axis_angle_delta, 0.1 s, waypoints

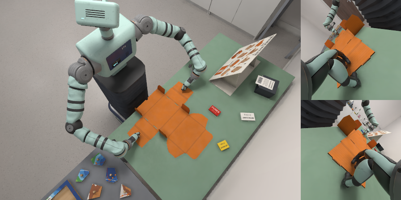R 434 -262 0, 0 11 -99, 0 99 11, 19, tips 14 18 90, 14 61 91, 5 37 63. L 435 263 0, 0 -11 -99, 0 99 -11, 19, tips 14 -17 90, 14 -61 92, 5 -37 63. Base. Camera 704 -328 1143, -31 27 -91, 72 69 -4

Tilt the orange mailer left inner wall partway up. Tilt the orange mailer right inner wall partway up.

right position: -0.1 0.5 -0.1; rotation: -0.89 -0.43 -0.17 0.2; gripper: 1.9; thumb: 0.0 0.0 0.0; index: 0.0 0.0 0.0; middle: 0.0 0.0 0.0
left position: 0.0 -0.5 -0.1; rotation: 0.94 -0.25 0.21 0.2; gripper: 2.0; thumb: 0.0 0.0 0.1; index: 0.0 -0.1 0.0; middle: 0.0 0.0 0.0
base: 0.0 0.0 0.0
